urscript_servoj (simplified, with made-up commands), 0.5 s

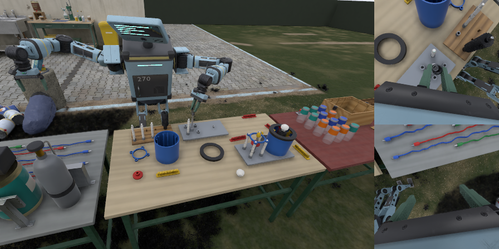R joints 67 119 -52 87 109 -90 -25, 223 -709 329, 0 0 -100, 0 -100 0, 110. L joints 111 73 -95 126 -89 61 -9, 421 260 207, 21 -37 -91, -87 -49 0, 23. Torso joints 460. Base. Camera 1403 -49 833, -78 21 -59, 23 97 4
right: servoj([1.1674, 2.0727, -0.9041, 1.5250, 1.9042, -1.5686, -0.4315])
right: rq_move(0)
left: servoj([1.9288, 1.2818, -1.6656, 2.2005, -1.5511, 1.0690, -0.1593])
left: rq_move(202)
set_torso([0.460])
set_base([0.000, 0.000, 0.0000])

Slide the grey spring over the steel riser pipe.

left: servoj([1.8377, 1.2681, -1.7004, 2.1792, -1.6410, 0.9843, -0.1620])
left: rq_move(213)
